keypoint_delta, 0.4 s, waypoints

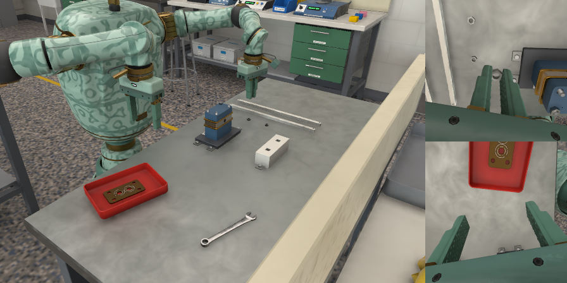R -180 417 808, 0 100 0, -83 0 56, 74. L 140 495 1160, 0 100 0, -74 0 -67, 12. Base. Camera 629, 0 51 86, 100 0 0

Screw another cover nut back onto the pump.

R500500500 L426486431525501503476501500 B500500500
